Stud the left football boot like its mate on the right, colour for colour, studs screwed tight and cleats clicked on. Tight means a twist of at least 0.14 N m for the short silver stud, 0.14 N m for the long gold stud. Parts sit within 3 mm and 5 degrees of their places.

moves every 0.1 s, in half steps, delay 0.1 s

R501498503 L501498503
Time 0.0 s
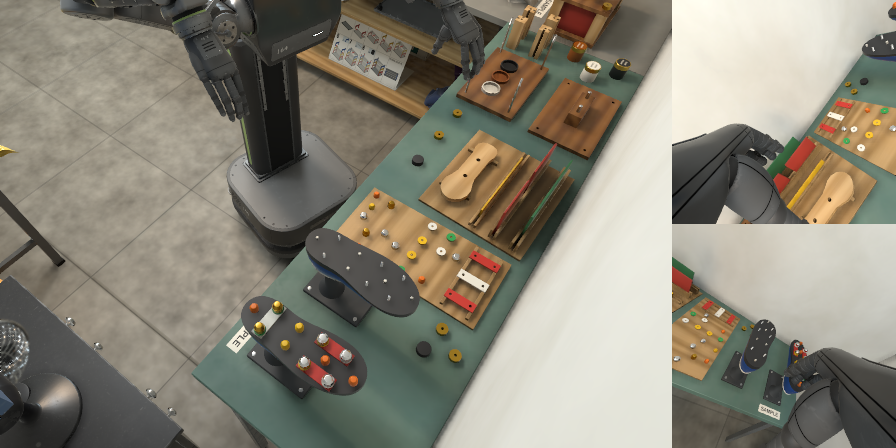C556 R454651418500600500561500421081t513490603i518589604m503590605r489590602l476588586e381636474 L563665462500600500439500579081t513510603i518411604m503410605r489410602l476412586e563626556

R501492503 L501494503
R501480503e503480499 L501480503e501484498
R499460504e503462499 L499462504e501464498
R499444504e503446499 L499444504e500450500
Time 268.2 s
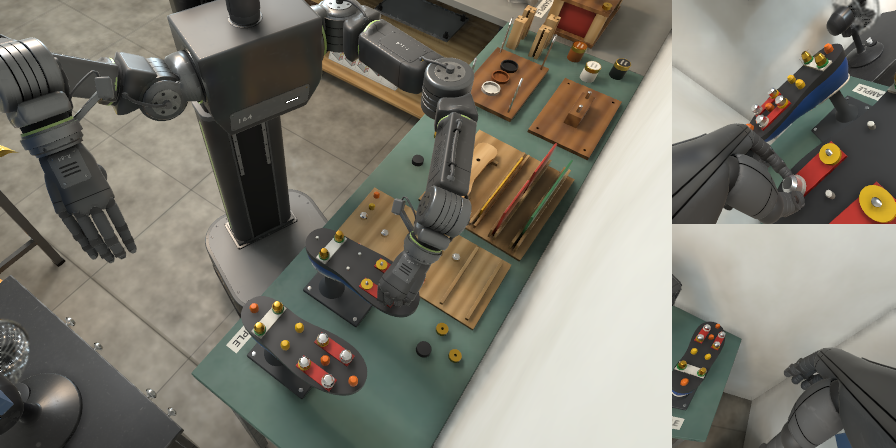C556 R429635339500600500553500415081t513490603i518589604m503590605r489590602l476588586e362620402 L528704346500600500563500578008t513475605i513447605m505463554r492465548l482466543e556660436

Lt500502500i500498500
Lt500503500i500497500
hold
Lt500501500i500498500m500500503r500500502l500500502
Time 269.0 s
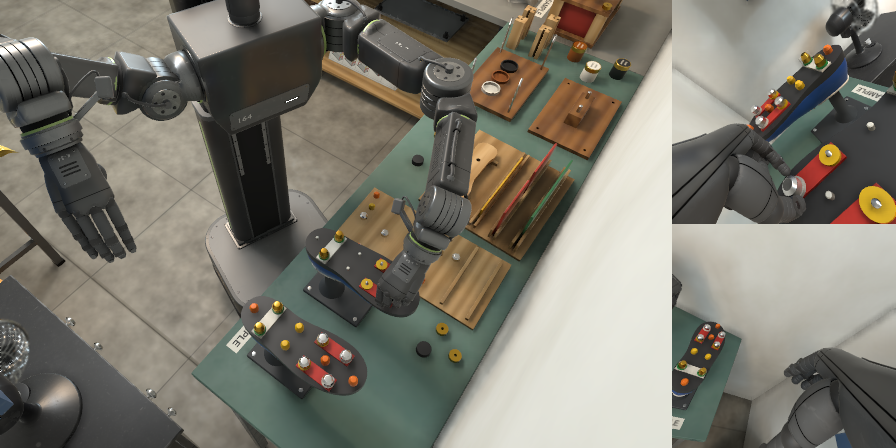C556 R429635339500600500553500415081t513490603i518589604m503590605r489590602l476588586e362620402 L528704346500600500563500578013t513479604i513442605m505463558r492467552l482467546e556660436

Lm500500502r500500502l500500502
Lm500500501
Lm500499501
L501498504t500501500i500499500l500500501
L501484507t500502500i500498500
L501464513e505476509
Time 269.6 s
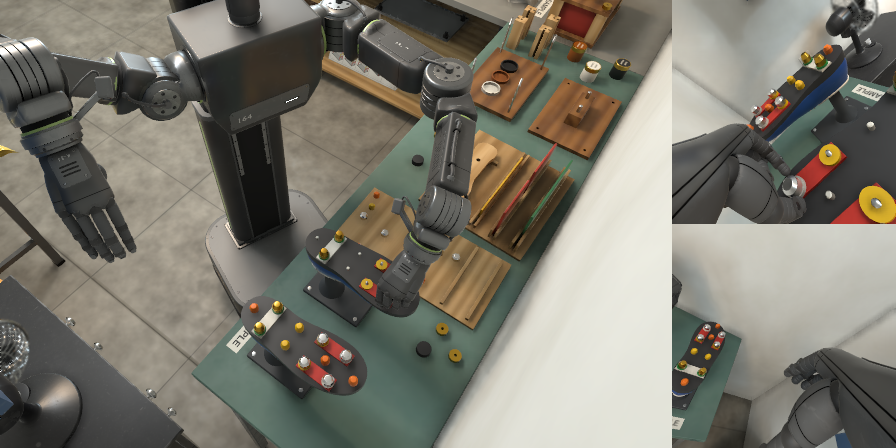C556 R429635339500600500553500415081t513490603i518589604m503590605r489590602l476588586e362620402 L528704346500600500563500578014t512480604i513442605m506463562r492466555l482468549e556660436

L503450537499492498500
L506448571500484500500
L511458604500478500500
L512472624500476500500
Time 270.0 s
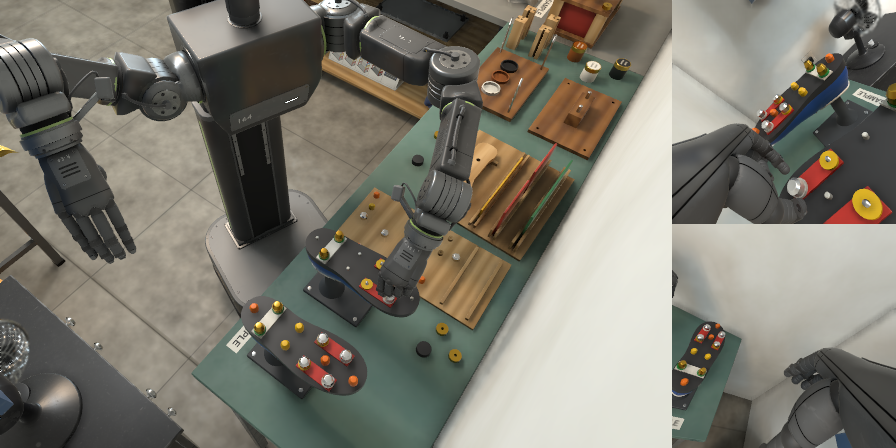C556 R429635339500600500553500415081t513490603i518589604m503590605r489590602l476588586e362620402 L529698350500600500560500580017t512481604i513440605m506463562r492466555l482467550e560655441

L513484637501476502500e568464618
L513492640501476502500e558468622
L510508637501476502500
L510532631501476502500
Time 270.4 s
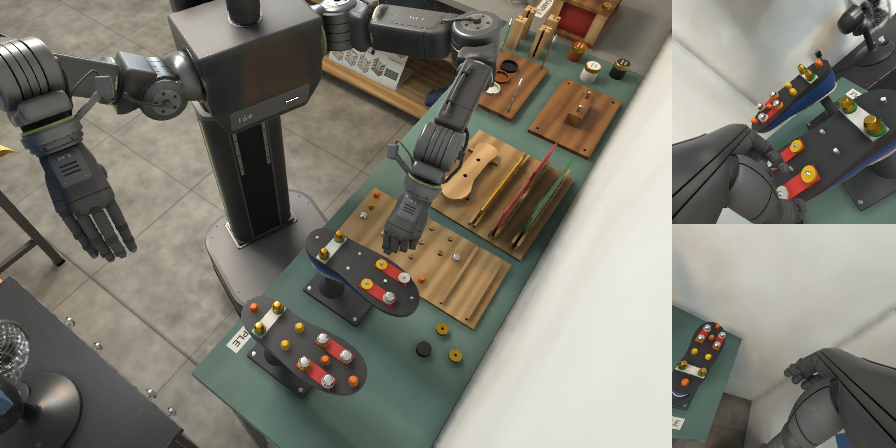C556 R429635339500600500553500415081t513490603i518589604m503590605r489590602l476588586e362620402 L531694371501600499548500588017t512481604i513440605m506463562r492466555l482467550e572648460

L510560618501474502500
L508586601501470502500
L507604587503470500500
L503612577501472502500
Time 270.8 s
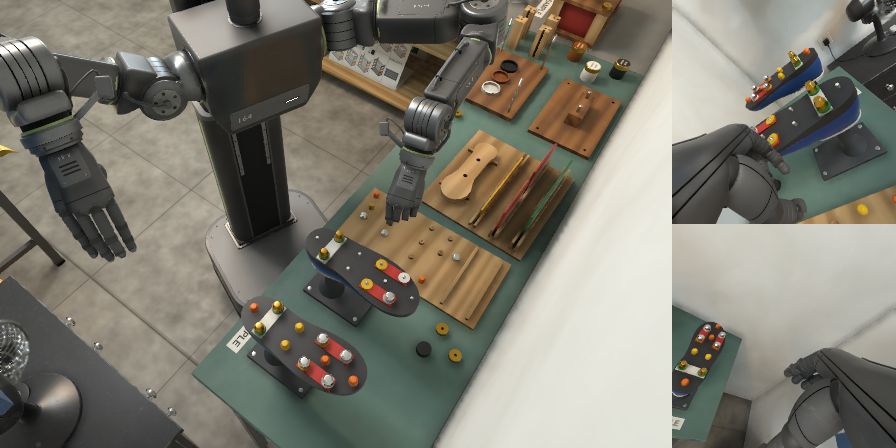C556 R429635339500600500553500415081t513490603i518589604m503590605r489590602l476588586e362620402 L533702391500600499534501594017t512481604i513440605m506463562r492466555l482467550e578650477

L502610570501472502500
L503600561500472500500e509552535
L502586551500476500500e505544524
L503572540500484500500e503538516
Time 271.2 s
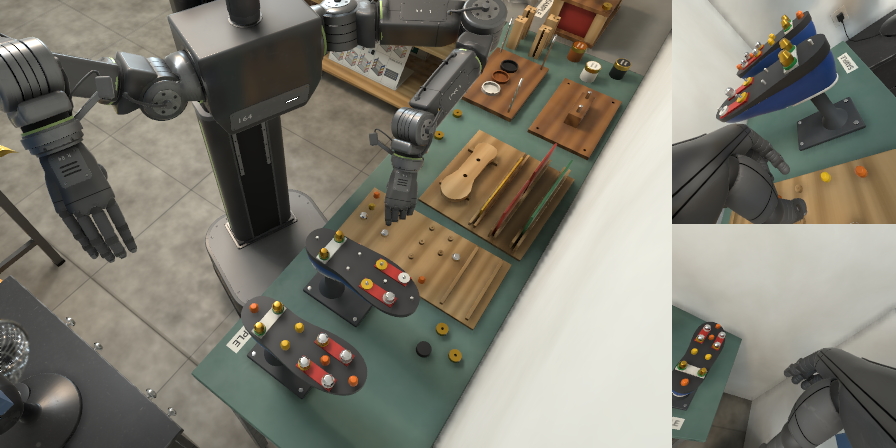C556 R429635339500600500553500415081t513490603i518589604m503590605r489590602l476588586e362620402 L534721403500600500518500598017t512481604i513440605m506463562r492466555l482467550e580659485

L502564530500490500500e502534514
L501564526e501534510
L500560518e500530503
L501554513
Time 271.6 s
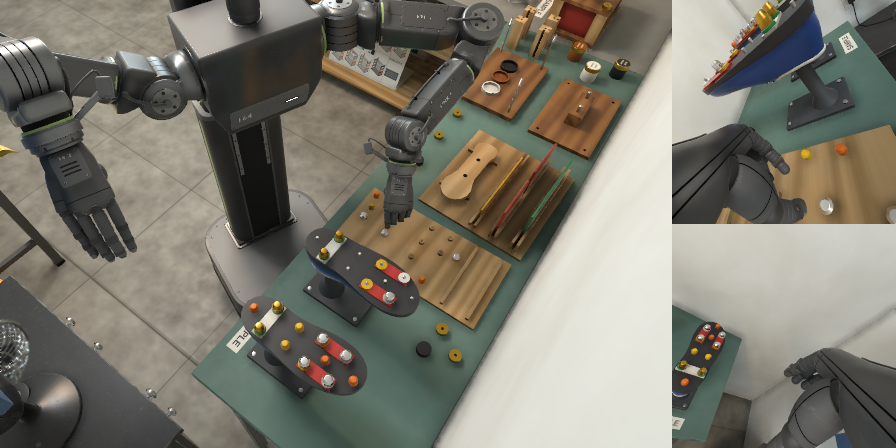C556 R429635339500600500553500415081t513490603i518589604m503590605r489590602l476588586e362620402 L534733408500600500510500599017t512481604i513440605m506463562r492466555l482467550e581665488

L499540508
hold
hold
hold
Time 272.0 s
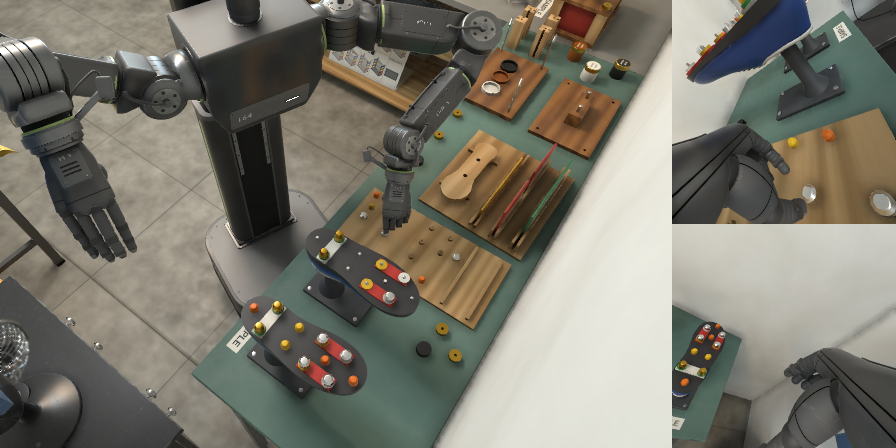C556 R429635339500600500553500415081t513490603i518589604m503590605r489590602l476588586e362620402 L534740410500600500510500599017t512481604i513440605m506463562r492466555l482467550e581669488

hold
hold
hold
L498500501
L499500498
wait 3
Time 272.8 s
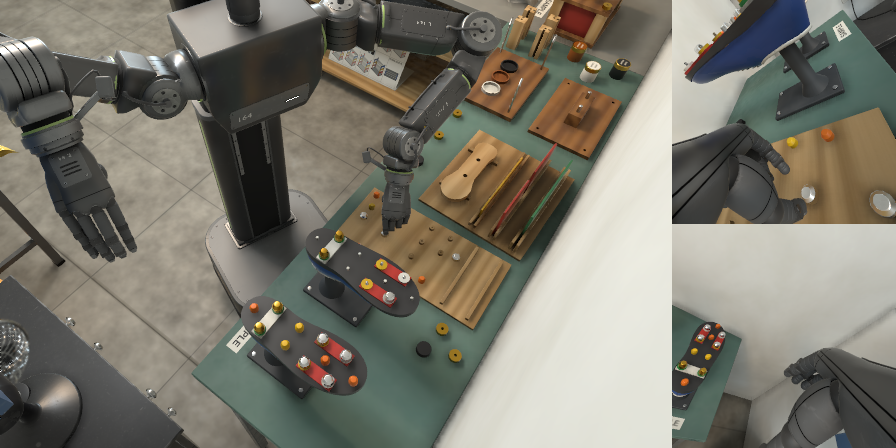C556 R429635339500600500553500415081t513490603i518589604m503590605r489590602l476588586e362620402 L534741409500600500510500599017t512481604i513440605m506463562r492466555l482467550e581669488

L500514503
L500530503
L500536503
L500534503
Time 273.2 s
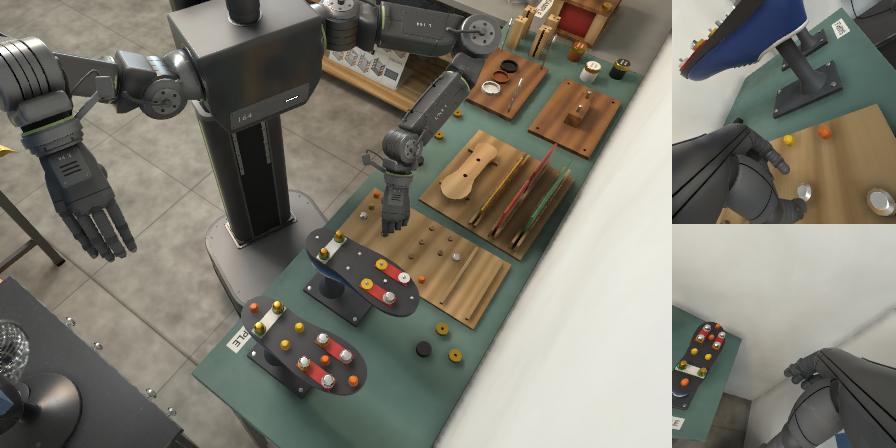C556 R429635339500600500553500415081t513490603i518589604m503590605r489590602l476588586e362620402 L534743409500600500510500599017t512481604i513440605m506463562r492466555l482467550e581670487

L500528503
L500524503
L501516502
hold
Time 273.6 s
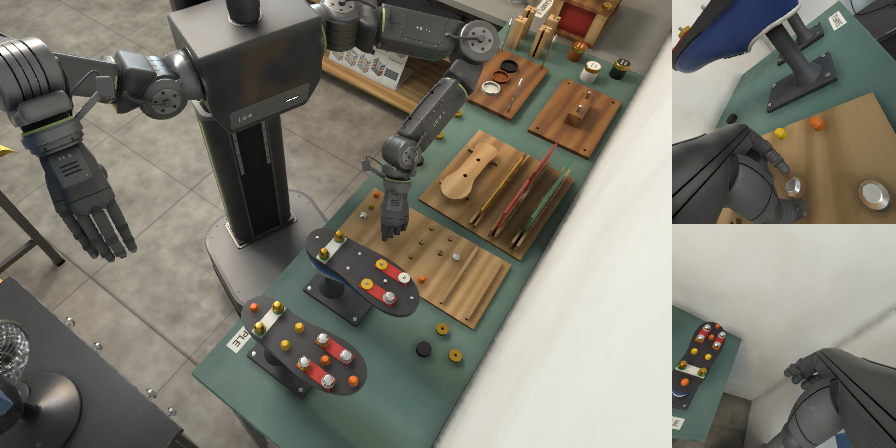C556 R429635339500600500553500415081t513490603i518589604m503590605r489590602l476588586e362620402 L534748409500600500510500599017t512481604i513440605m506463562r492466555l482467550e580674487

hold
Lt500497500i500503500
Lt500495500i500505500
Lt500495500i500506500
Lt500495500i500506500
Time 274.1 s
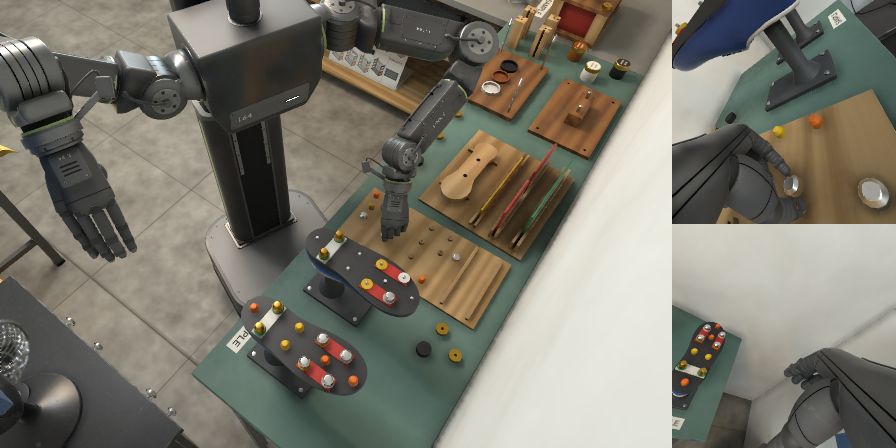C556 R429635339500600500553500415081t513490603i518589604m503590605r489590602l476588586e362620402 L534749409500600500510500599014t512479604i513442606m506463562r492466555l482467550e580674486

Lt500496500i500506500
Lt500496500i500506500
Li501505498
Lt500494498i501507497m500500498r500500498l500499498
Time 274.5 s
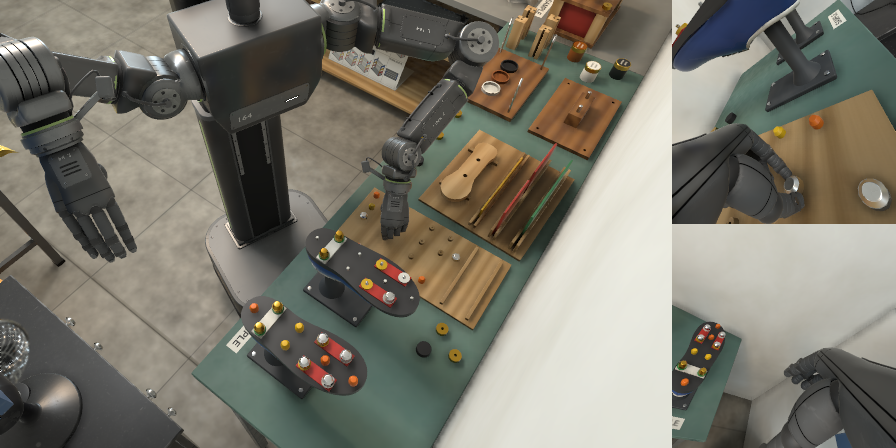C556 R429635339500600500553500415081t513490603i518589604m503590605r489590602l476588586e362620402 L534749409500600500510500599008t512475605i513447606m506463562r492466555l482467550e580674486

Lt501494498m500500497l501500498
Lt501491498i501508499r500500497l501500498
Lt501492498i501507499m500500497l500500498
Lt500494499i501506499
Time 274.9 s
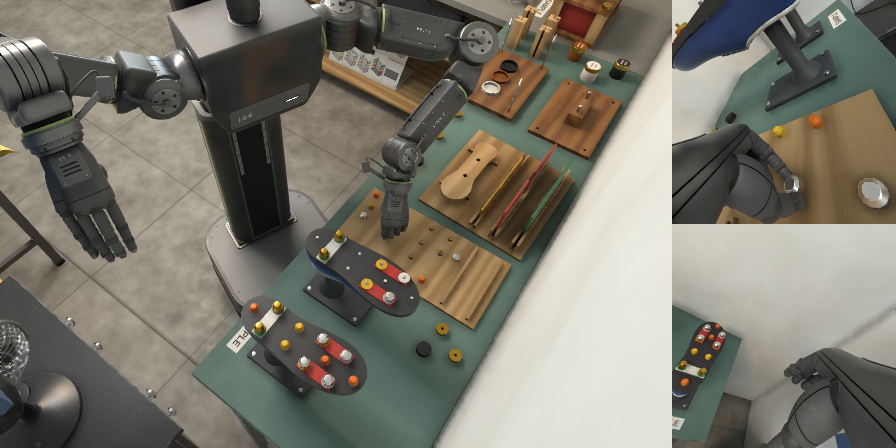C556 R429635339500600500553500415081t513490603i518589604m503590605r489590602l476588586e362620402 L534749409500600500510500599007t513475605i513448605m506463560r492466553l483467548e580674486

Lm500500498r499499499l500499499
L498500501
hold
L498488501
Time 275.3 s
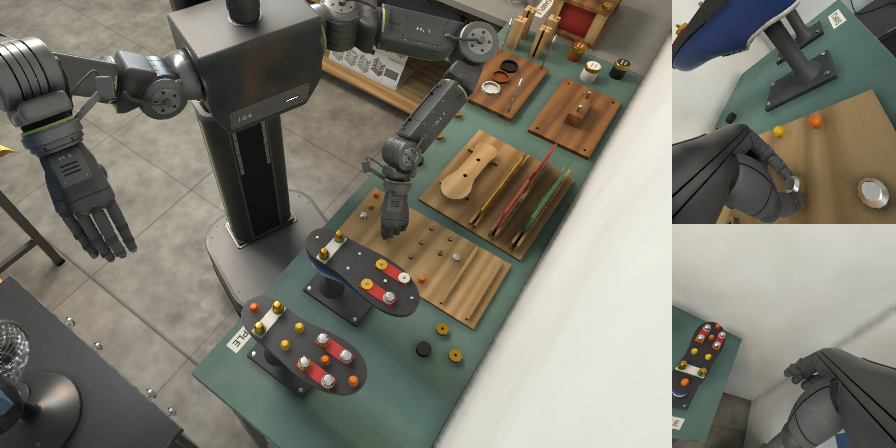C556 R429635339500600500553500415081t513490603i518589604m503590605r489590602l476588586e362620402 L534749409500600500510500599007t512475605i513448606m506463557r491466551l482466546e580674486

L500466500500498500500
L498434494500496500500
L495404485500494500500e503446492
L493396480500486500500e501444483
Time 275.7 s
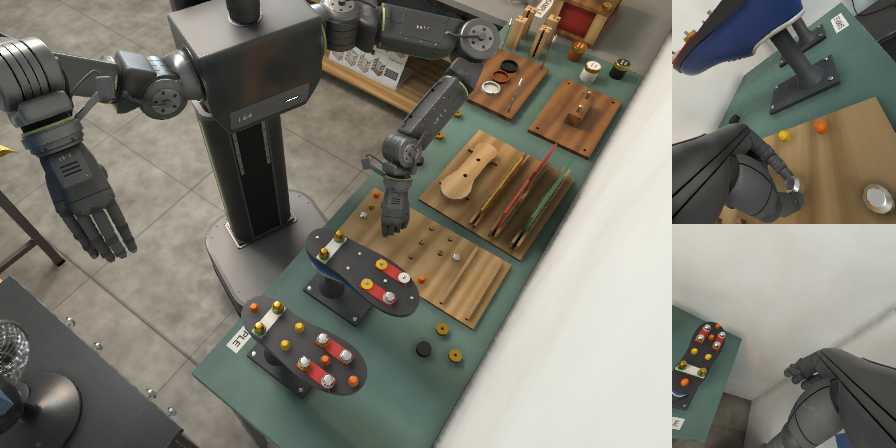C556 R429635339500600500553500415081t513490603i518589604m503590605r489590602l476588586e362620402 L534744409500600500509500600007t512475605i513448606m506463557r491466551l482466546e580672487

L493412480500474500500e499460477
L493430480500462500500
L492440478500456500500
L491436474500452500500
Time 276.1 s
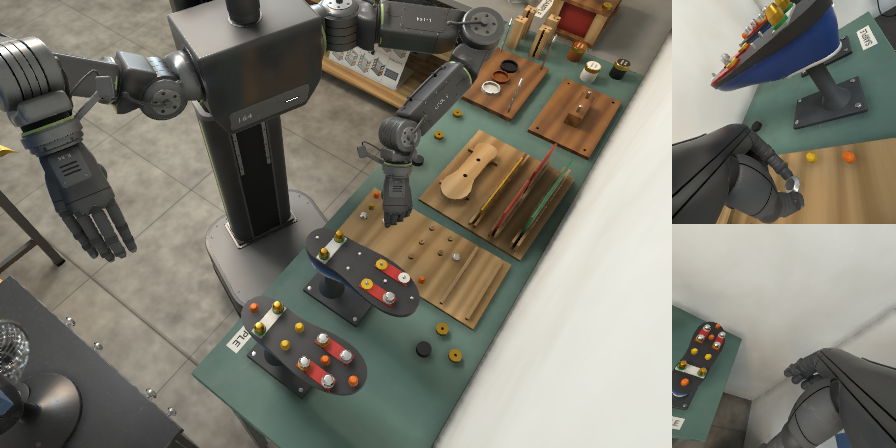C556 R429635339500600500553500415081t513490603i518589604m503590605r489590602l476588586e362620402 L533729405500600500497500600007t512475605i513448606m506463557r491466551l482466546e580665484

L489426469500452500500
L490416464500452500500e479446430
L487410461500452500500e473424426
L487412461502452499500e464404425
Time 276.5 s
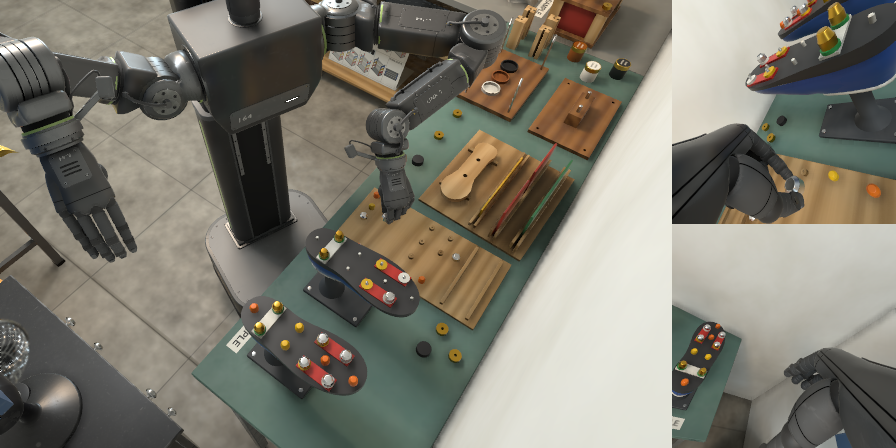C556 R429635339500600500553500415081t513490603i518589604m503590605r489590602l476588586e362620402 L532718400499600500470500595007t512475605i513448606m506463557r491466551l482466546e579660475

L487416464500450497500e455396430
L488426465499450498500e448396437
L490436467499450498500e439400442
L486444454500450500500e422400435
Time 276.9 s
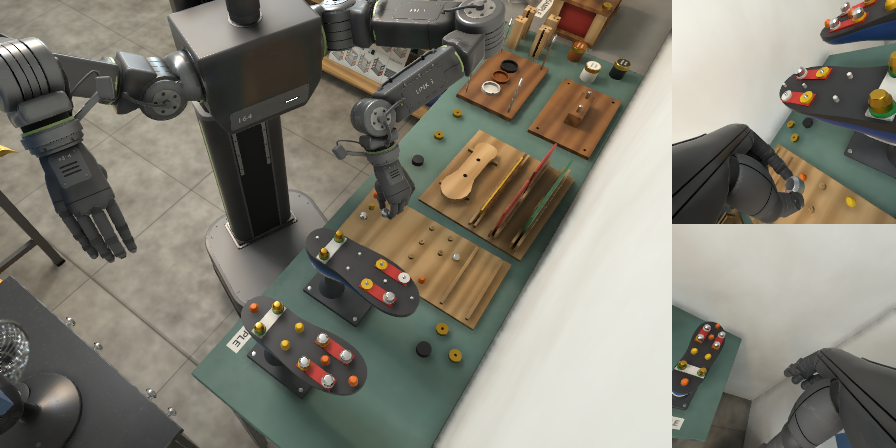C556 R429635339500600500553500415081t513490603i518589604m503590605r489590602l476588586e362620402 L529704394500600500444500583007t512475605i513448606m506463557r491466551l482466546e572644463

L481450429500450500500e403404422
L475460410500452500500e386416414
L472476403499452498500e376438409
L472490403499452498500e373460409
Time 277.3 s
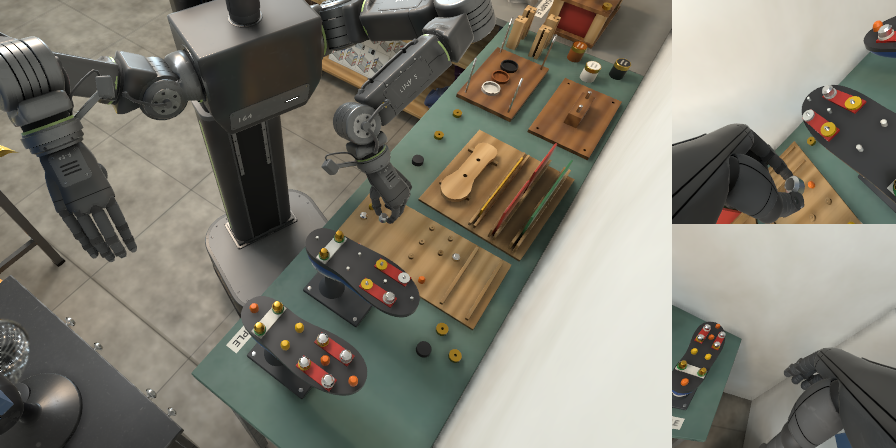C556 R429635339500600500553500415081t513490603i518589604m503590605r489590602l476588586e362620402 L527696383499600501423499563007t512475605i513448606m506463557r491466551l482466546e558628451

L473498404499450498500e373482412
L475502410499452498500t501492498i501507498e385508417
L476504420499452498500r500500499l500500499e398528425
L479508433497458500500m500500499r500499499e409532438
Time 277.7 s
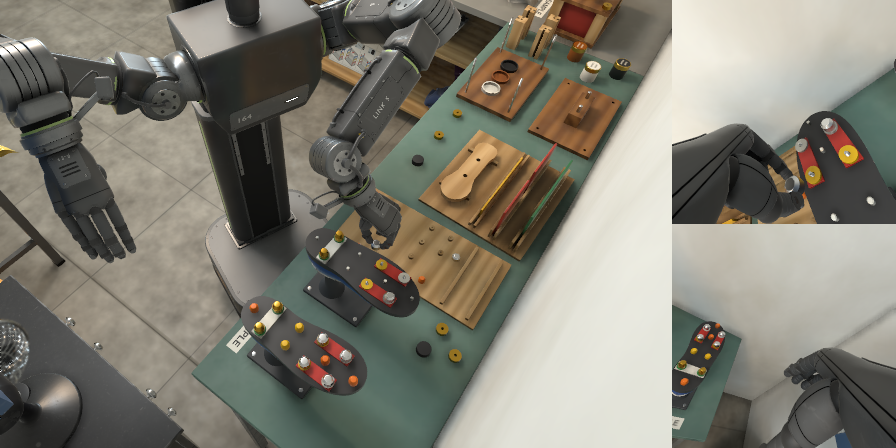C556 R429635339500600500553500415081t513490603i518589604m503590605r489590602l476588586e362620402 L522695367500600501408499539007t512475605i513448606m506463557r491466551l482466546e537623437

L483512446497466500500e420532450
L487520458497478500500r500499499e438532461
L489530469e461538467
L493530480
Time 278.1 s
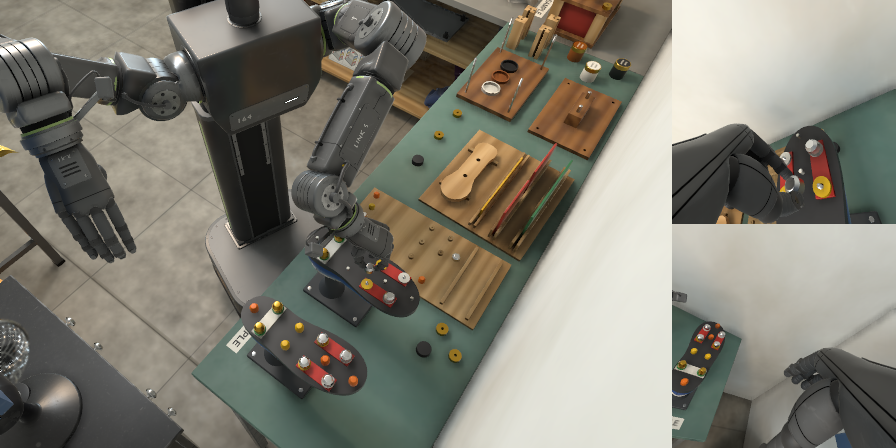C556 R429635339500600500553500415081t513490603i518589604m503590605r489590602l476588586e362620402 L519697356500600501402500518007t513475605i513448606m506463556r491465550l482466545e524628427

hold
Lt501494498i501506498
L501502502
Lm500500501r500501501
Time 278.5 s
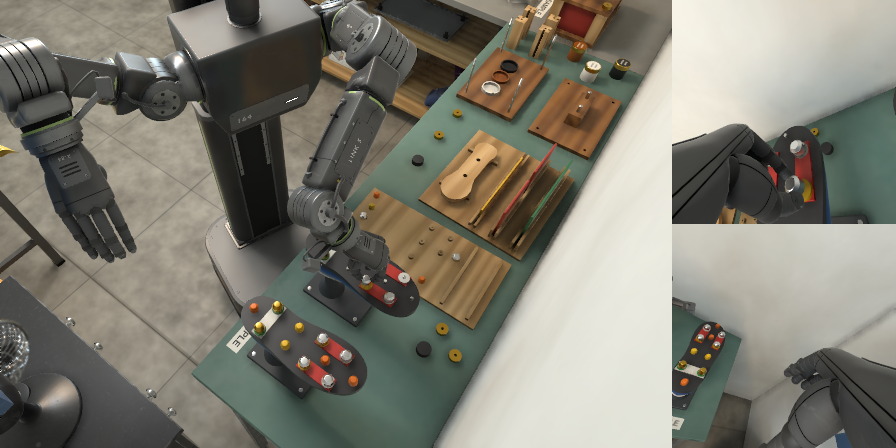C556 R429635339500600500553500415081t513490603i518589604m503590605r489590602l476588586e362620402 L518701353500600500401500517007t513475605i513448606m506463556r491465550l482466545e521632425

hold
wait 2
L501498504
L502498506
hold
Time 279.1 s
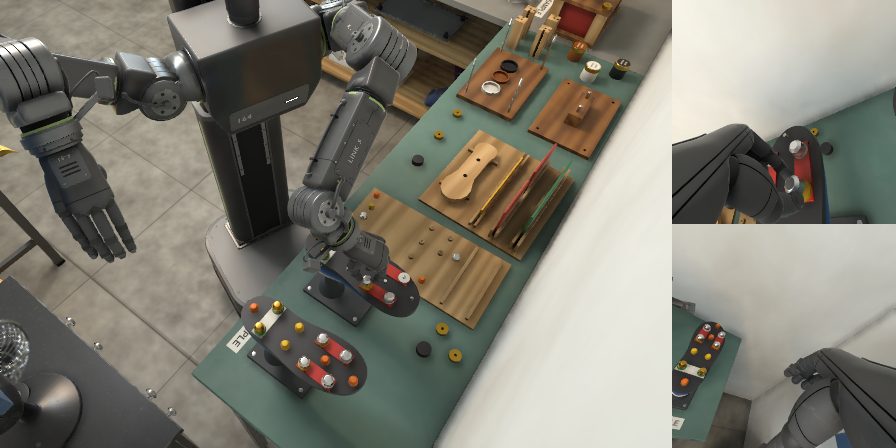C556 R429635339500600500553500415081t513490603i518589604m503590605r489590602l476588586e362620402 L518701353500600500401500517007t513475604i513448606m506463557r492466551l482466545e521632425

hold
hold
L502502506
L502506506
L502508506
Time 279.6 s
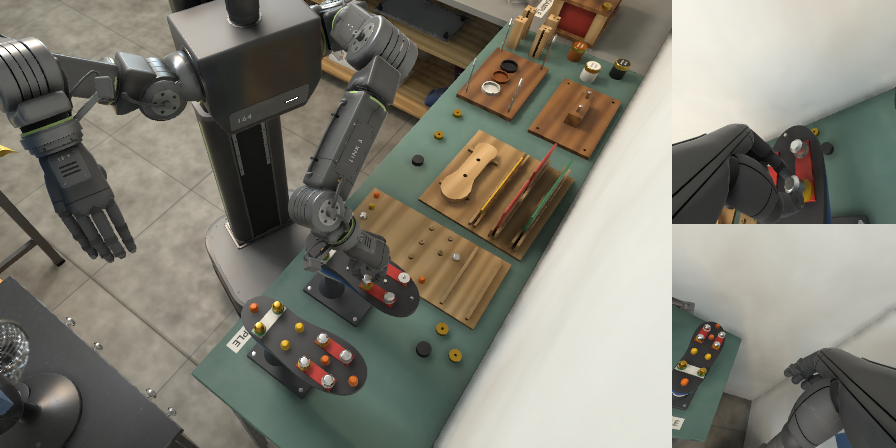C556 R429635339500600500553500415081t513490603i518589604m503590605r489590602l476588586e362620402 L518701353500600500401500517007t513475604i513448606m506463557r492466551l482466545e522632425

L502510506
L503510503
L503508503
hold
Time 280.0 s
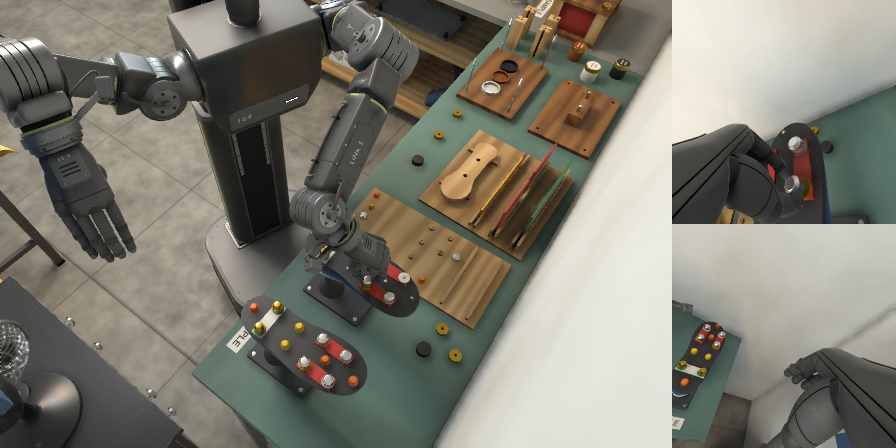C556 R429635339500600500553500415081t513490603i518589604m503590605r489590602l476588586e362620402 L519703354500600500401500517007t513475604i513448606m506463557r492466551l482466545e522633425

L500502503
hold
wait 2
L503500503500546500500t500493499l500500501e557508514
L501500502500592500500t500491498i501508498e603510533
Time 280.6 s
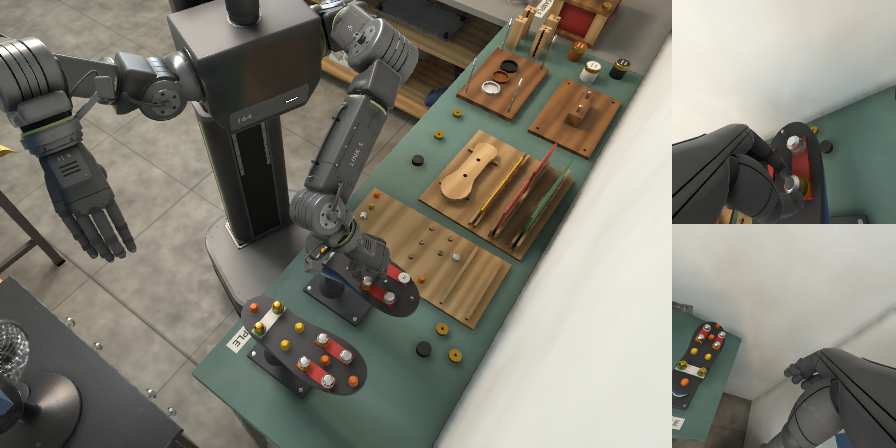C556 R429635339500600500553500415081t513490603i518589604m503590605r489590602l476588586e362620402 L518703354500600500401500517007t513475604i513448606m506463557r492466551l482466545e522633425

L503500500500626500500t500490498i501509498m500500499r500499499l500500499e631514551
L503498500498640501500t499489497i501510497m500500498r500499498
L500498500498644501500t500487496i502511496l501499498
L498498501498646501500t499485496i502512496m500500498r500499498
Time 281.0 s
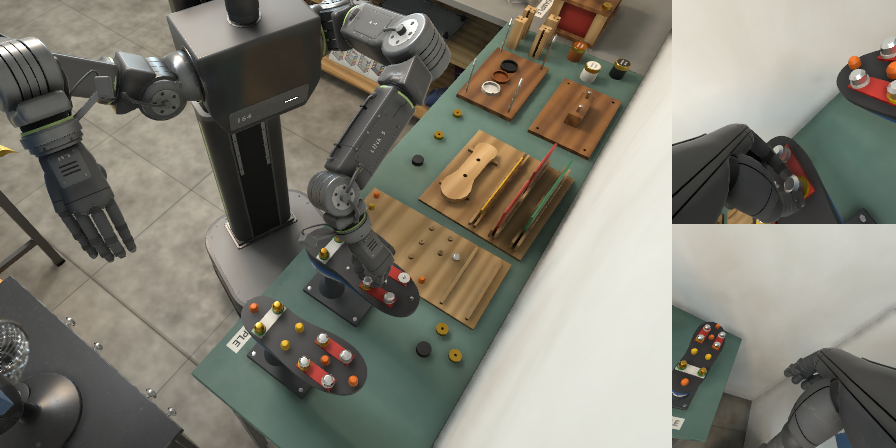C556 R429635339500600500553500415081t513490603i518589604m503590605r489590602l476588586e362620402 L519704353500600501428499569006t514475605i513449606m506463556r492465550l482466545e540634431

L498498501498644501500t499484495i502514495m500500498l500499499e586544550
L500498500497642503500t500484494i503516494r500499498
L500498500497640503500t500485495m500499498l500500499
L500498500497640503500
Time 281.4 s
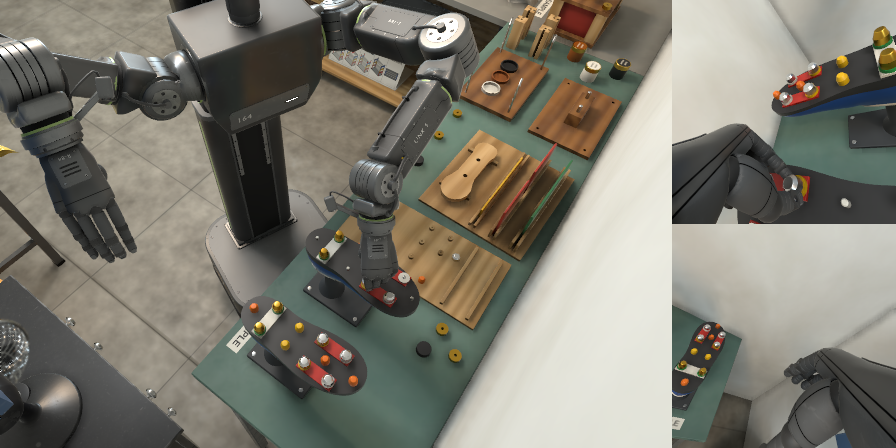C556 R429635339500600500553500415081t513490603i518589604m503590605r489590602l476588586e362620402 L518704353501600503501497600005t513473604i513448606m506463554r492464548l482465544e555641440

L500498500497642503500
L500498500495640504500e468588451
L498498501495608507500
L497498503t500486496i501514495
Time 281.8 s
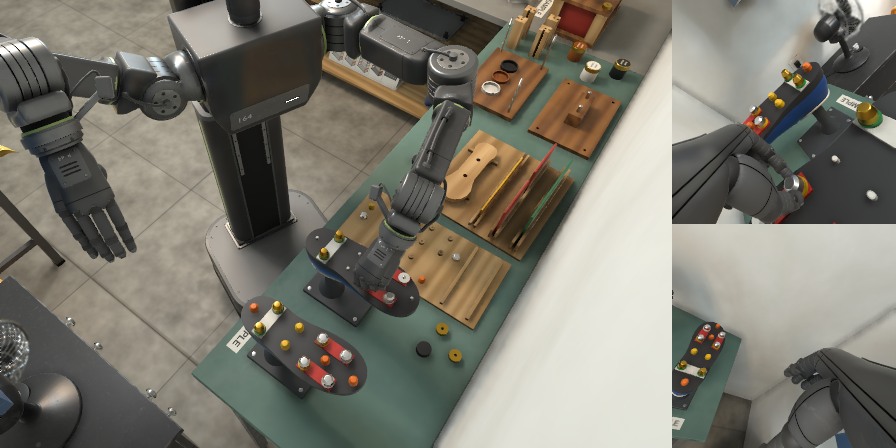C556 R429635339500600500553500415081t513490603i518589604m503590605r489590602l476588586e362620402 L518704353502600502572497569006t513474604i514449606m506462552r492464547l482465543e557657437

L498498504498490501500t500494498i501505498e505490506
L500498506500428497500t500499500i501499500
L501498507500388497500t500500499i501498500e531416545
L501500507497372500500t500501500i500498500
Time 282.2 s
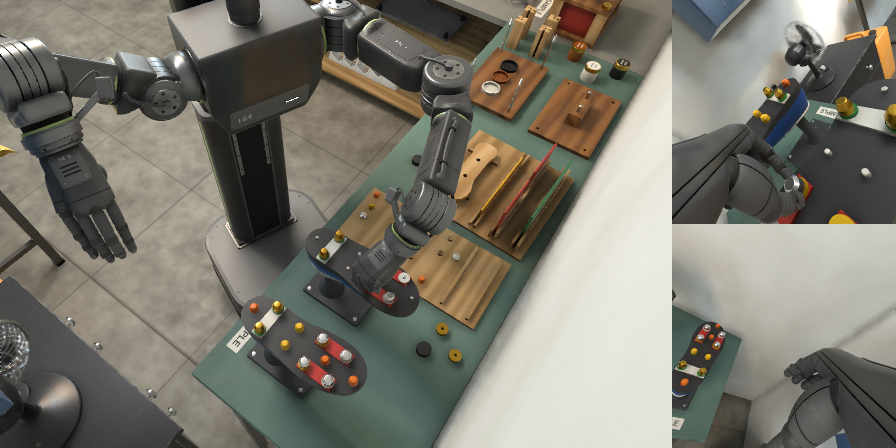C556 R429635339500600500553500415081t513490603i518589604m503590605r489590602l476588586e362620402 L518704353501600501579499562008t513475605i514448605m506462552r492464547l482465543e556658437

L498500507496370501500t501502500i500498500
L500500506497370503500t501504500i500495500m500500501
L500498506497368503500t500503500i499496500m500501504r500500503l501502502e442428479
L503498503497362500500m500500505r500502505l500502505e440472462
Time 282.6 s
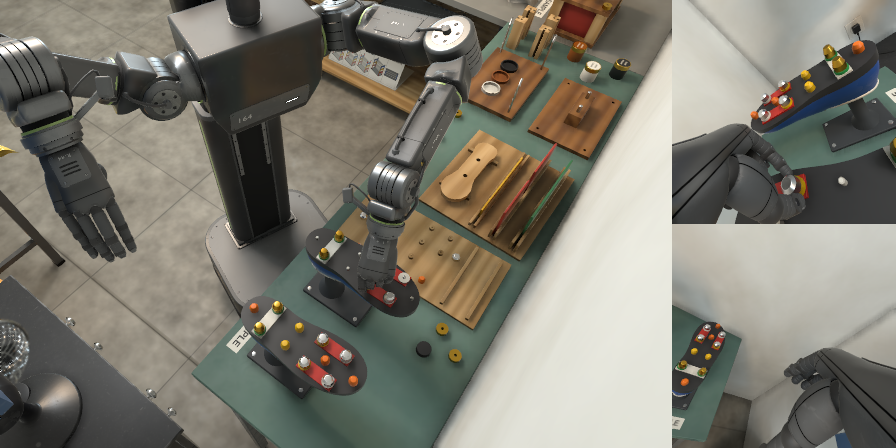C556 R429635339500600500553500415081t513490603i518589604m503590605r489590602l476588586e362620402 L518704353501600501517498599012t513478605i514445606m506462553r492464547l482465543e555639440

L503498500496356498500m499500505r500503504l500501503
L502496499496354498500m499500505r500501504l500500502e407496438
L500496500497352497500t500494500i500506500m500501505r500501504l500500504
L498498504500354497500i500506500e373506433
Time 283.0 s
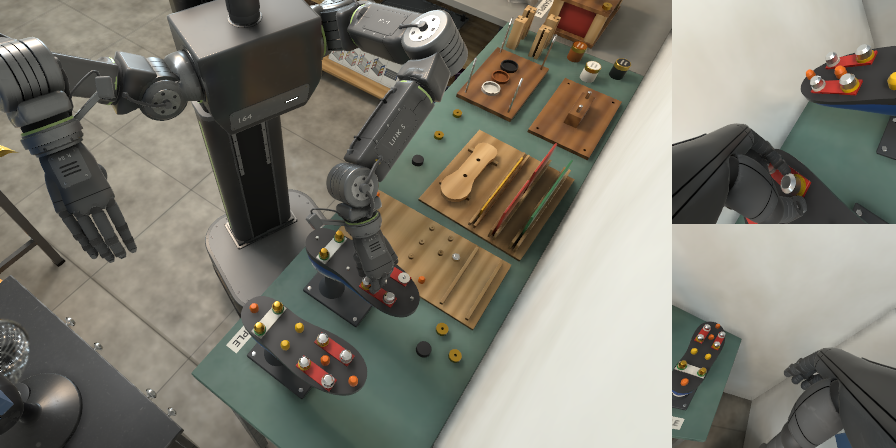C556 R429635339500600500553500415081t513490603i518589604m503590605r489590602l476588586e362620402 L518704353499600501442499581015t513479605i513442606m505463559r492466552l482467547e544635433

L497498505500374497500t500497500i500506500r500500502e369498447
L497496505500418497500
L498494504500480497500t501494498i501506498m500500499l501500499
L500496506500550500500t501488497i502511496m500500497r500500498l501500498e550500518
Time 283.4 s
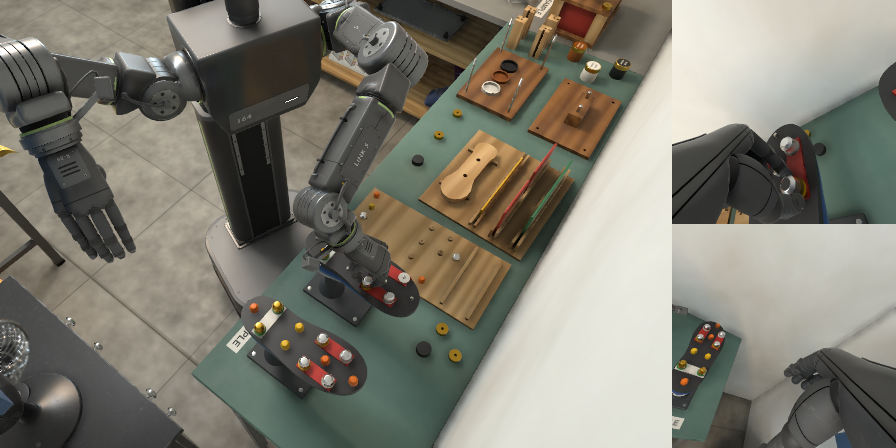C556 R429635339500600500553500415081t513490603i518589604m503590605r489590602l476588586e362620402 L518704353500600500403500523008t513476605i513448606m506463562r492466555l482467550e525635425

L501498504500602500500t501485495i502515494e601502540
L501496504498630501500m500500497r500500497l501500498
L498496504498642501500t500485495i502514495m500500497l501500498
L498496504498644501500r500500498l500500498
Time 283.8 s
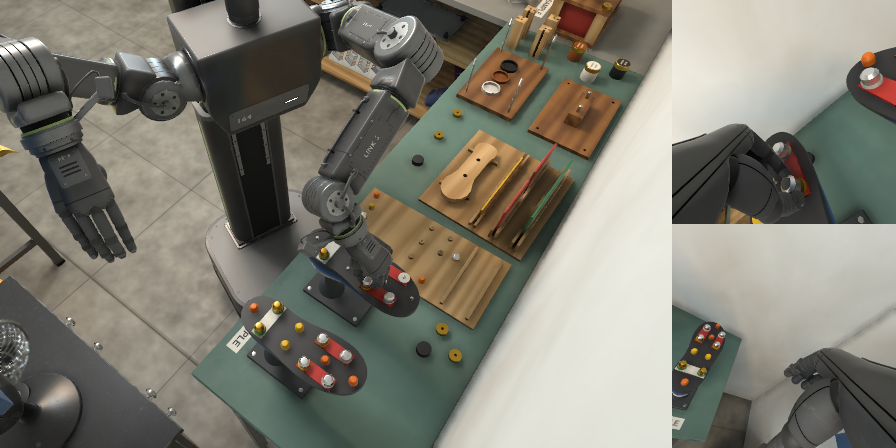C556 R429635339500600500553500415081t513490603i518589604m503590605r489590602l476588586e362620402 L518704353500600501420500560006t514475604i513450605m506463559r492466553l483467548e536634429

L498496504498644501500m500500497r500500498l500500498
L498496504498644501500t499486496r500500498l500500498
L500496503498642501500
L501496502497640503500t500488496m500500498r500500498l500500498
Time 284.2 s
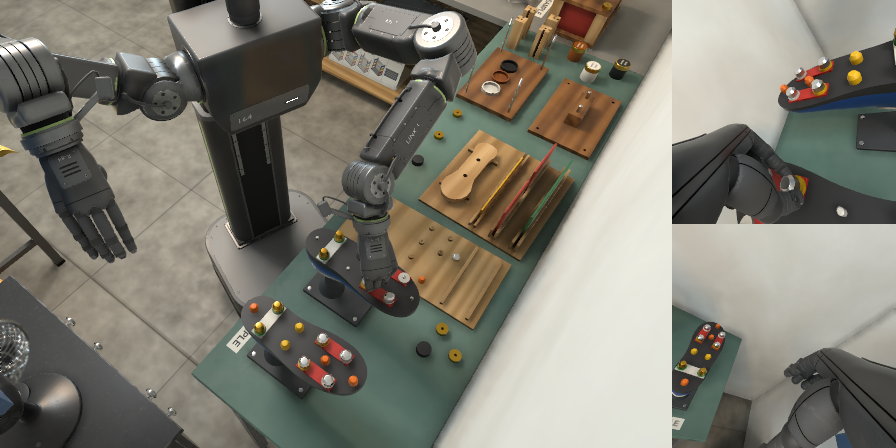C556 R429635339500600500553500415081t513490603i518589604m503590605r489590602l476588586e362620402 L518704353500600502490498599005t513473604i513448605m506463556r492466551l482467546e553639439

L501496502497638503500
L501496502497642505500i503516494m500499498r500499498l500499499
L501498502497630505500e464572455
L500496503497592505500
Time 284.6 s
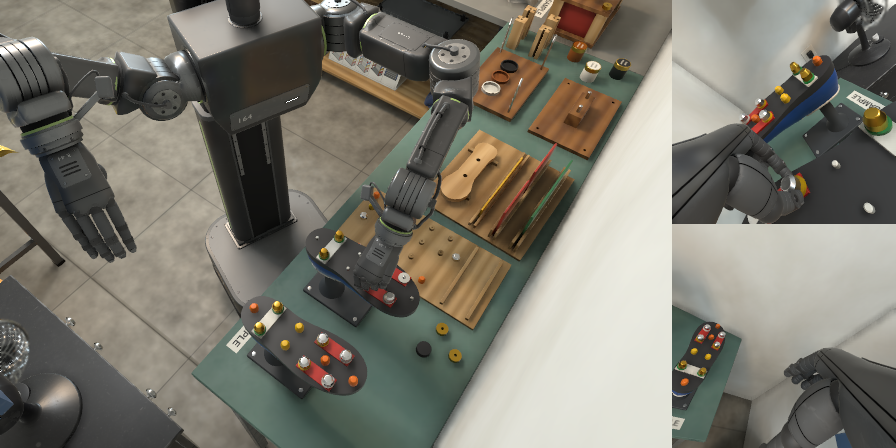C556 R429635339500600500553500415081t513490603i518589604m503590605r489590602l476588586e362620402 L518704353502600502564497577005t514474604i513449605m506463554r492466549l482467544e558655439

L500496503497534505500t499491498i501510497
L501496504498462501500t500498499i500502499
L501498504500408500500t500500499i500499500
L501496504500378500500t500501500i500498500e521408540
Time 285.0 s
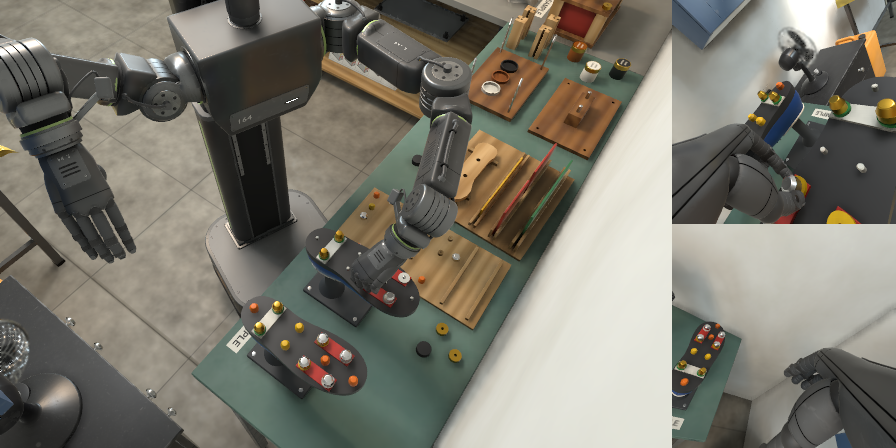C556 R429635339500600500553500415081t513490603i518589604m503590605r489590602l476588586e362620402 L518704353500600500584500555007t514475605i513449605m506462553r492466548l482466544e556659436

L500498506498370501500t500502500i500498500
L498498504497370503500t500502500
L498498504497370503500t500503500i499497500
L500496503497366503500t500502500e441448472
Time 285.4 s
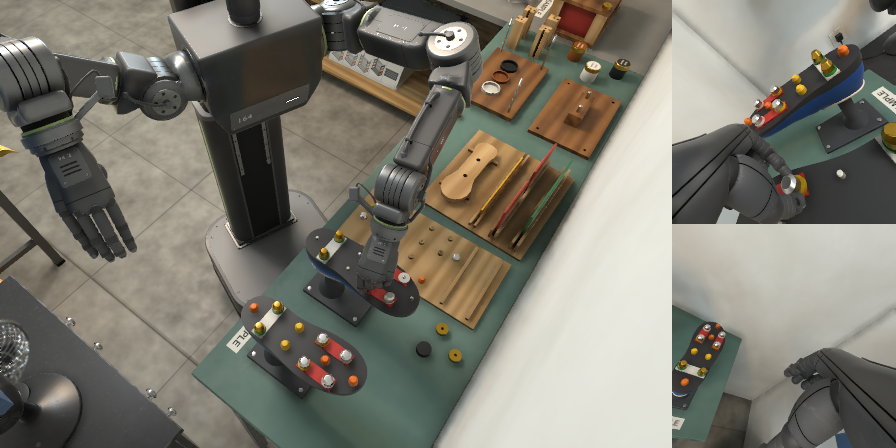C556 R429635339500600500553500415081t513490603i518589604m503590605r489590602l476588586e362620402 L518704353501600501528498596010t514477604i513445605m506462553r492466548l482466544e556642440

L503496503497360500500i500497500m500501503r500500502l500501502
L503496500496354498500m500500505r499499504l500502502
L503496500497352497500t499498500i500503500m499501509r499501507l500501506e401500435
L501496502497352497500t499495500i500506500
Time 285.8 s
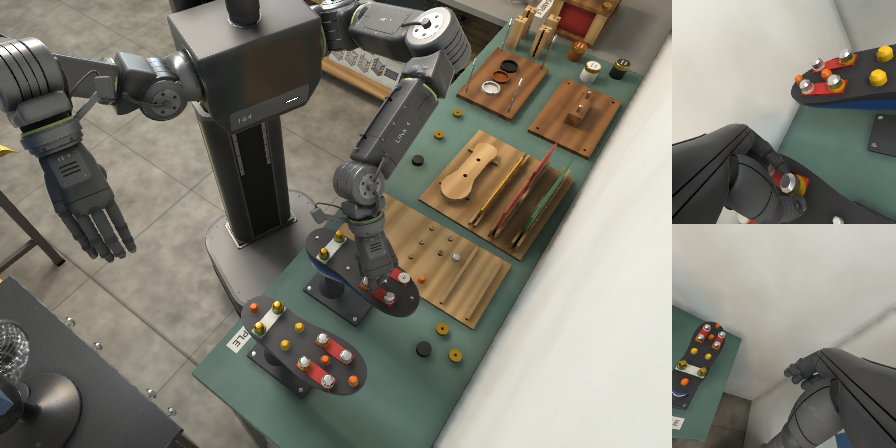C556 R429635339500600500553500415081t513490603i518589604m503590605r489590602l476588586e362620402 L518704353499600501452498588013t514479604i513442605m506463556r492465550l482467545e546635435

L498498504500356497500e366504436
L495498507500392497500t500501500i500506500m500500501e379496454
L495496504500436497500t501497499i500503499e417494474
Lt502491498i501507497m500500498r500499499l500500499
